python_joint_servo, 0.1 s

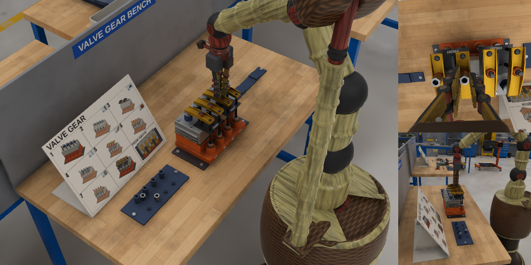R joints 6 0 30 100 0 50 167, 524 -55 228, 0 0 -100, -12 99 0, 17. Torso joints 190. Base. Camera -424 941 1451, 50 -47 -72, -70 -71 -2
arm.servo_j([0.112, 0.001, 0.519, 1.742, -0.002, 0.872, 2.912])
arm.gripper.move(0.017)
torso.move(0.190)
base.move(0.000, 0.000, 0.000)

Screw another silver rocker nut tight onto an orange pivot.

arm.servo_j([0.112, 0.001, 0.520, 1.742, -0.001, 0.869, 2.907])
arm.gripper.move(0.031)
